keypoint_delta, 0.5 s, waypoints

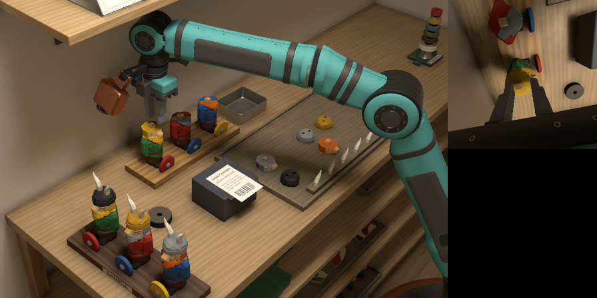R -139 881 1270, 0 100 -1, 76 -1 -65, 27. Base. Camera 1043, 2 61 79, 100 -3 0

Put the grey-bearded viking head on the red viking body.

R673531500497499498503500505 B500500500
